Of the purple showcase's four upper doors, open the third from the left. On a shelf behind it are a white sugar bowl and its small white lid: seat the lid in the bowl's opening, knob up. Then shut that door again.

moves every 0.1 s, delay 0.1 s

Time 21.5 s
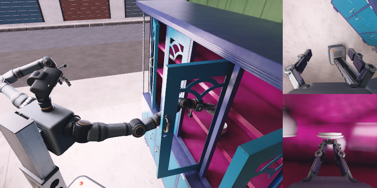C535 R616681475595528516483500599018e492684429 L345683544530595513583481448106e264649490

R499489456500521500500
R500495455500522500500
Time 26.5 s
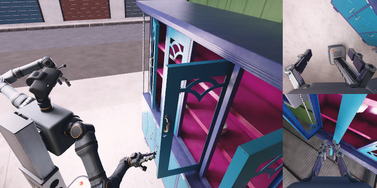C535 R517719405574436482525502597013e455711352 L344683544530595513583480448106e265649490

R536511481499496500500
R520505491500498501500
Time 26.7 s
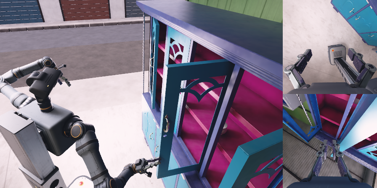C535 R525723400574434486521503598013e460707352 L345683544530595513583480448106e265649490

hold
hold
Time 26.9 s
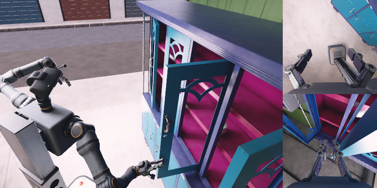C535 R528724399574434487520503598013e462705352 L345683544530595513583481448106e265649490

hold
hold
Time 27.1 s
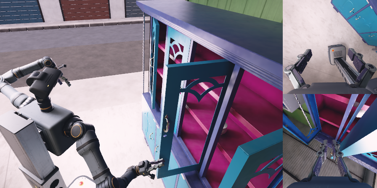C535 R528723399575435487520503598013e462705352 L345683544530595513583481448106e265649489

R500500499
R499500506500498500500
R498501518499494500500
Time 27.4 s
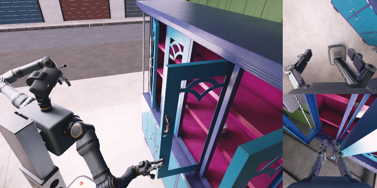C535 R528724399575435487520503598013e462705352 L345683544530595513583481448106e265649489

R497501533499491500500
R496501547499490501500
